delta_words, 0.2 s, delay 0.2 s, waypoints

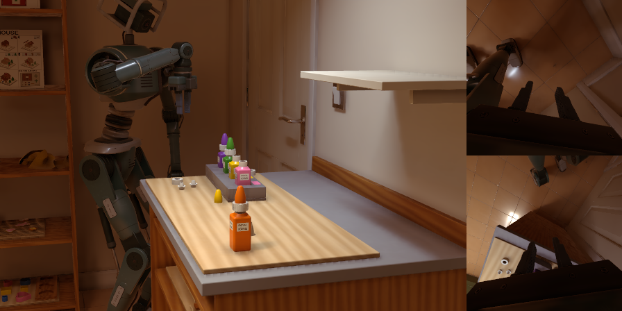R -176 244 2224, 1 100 0, 54 -1 84, 33. L -266 846 2924, 1 100 0, 65 -1 76, 45. Base. Camera 1320, 0 18 98, 100 0 0

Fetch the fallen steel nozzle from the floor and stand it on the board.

R down 1 near 1 cw 1 L right 0 B505545500
